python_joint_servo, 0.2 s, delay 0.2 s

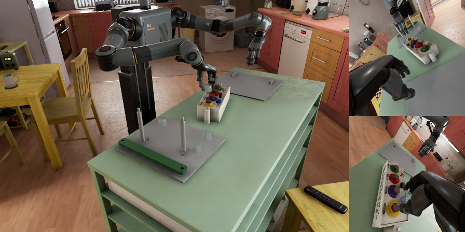R joints 46 66 -45 114 94 -59 -32, 544 -120 1028, 9 3 -100, 17 98 4, 37, tips 16 19 124, 26 73 125, 6 73 124, -13 42 58. L joints 42 59 -24 90 99 -85 -52, 595 265 1050, 0 0 -100, -17 98 0, 43, tips 16 -17 124, 26 -76 125, 6 -76 124, -13 -40 66. Torso joints 722. Base. Camera 1159 -1085 1512, -57 66 -49, 77 63 -5
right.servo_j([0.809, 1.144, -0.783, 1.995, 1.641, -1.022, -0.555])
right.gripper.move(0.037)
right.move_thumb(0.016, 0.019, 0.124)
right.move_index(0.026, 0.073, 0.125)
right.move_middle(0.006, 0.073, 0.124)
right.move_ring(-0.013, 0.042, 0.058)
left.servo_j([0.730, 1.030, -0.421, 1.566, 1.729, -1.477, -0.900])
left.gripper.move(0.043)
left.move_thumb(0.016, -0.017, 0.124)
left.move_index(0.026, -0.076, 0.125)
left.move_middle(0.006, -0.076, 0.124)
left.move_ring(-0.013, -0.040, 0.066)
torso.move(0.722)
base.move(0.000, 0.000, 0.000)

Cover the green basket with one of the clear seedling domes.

right.servo_j([0.875, 1.003, -0.919, 2.113, 1.350, -0.949, -0.268])
right.gripper.move(0.023)
right.move_thumb(0.018, 0.026, 0.123)
right.move_index(0.026, 0.070, 0.124)
right.move_middle(0.006, 0.070, 0.124)
left.move_index(0.027, -0.076, 0.125)
